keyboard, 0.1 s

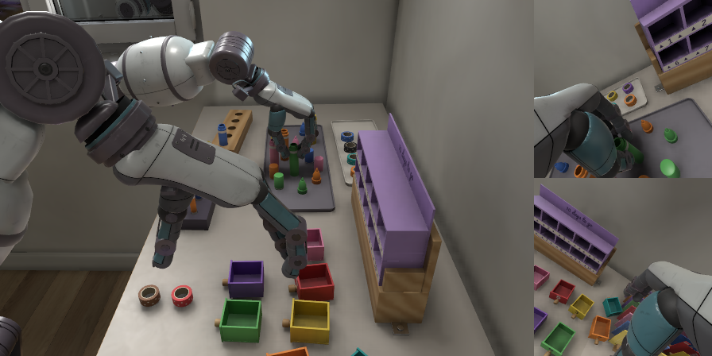R -60 326 345, 0 100 0, 100 0 -2, 119, tips 21 -14 152, 30 130 154, 6 130 155. L 41 481 849, 2 100 1, -99 3 -17, 14, tips 21 -39 153, 34 -73 154, 9 -73 155. Base. Camera 554, -2 55 84, 100 4 0

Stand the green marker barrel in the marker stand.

L> r8 x14
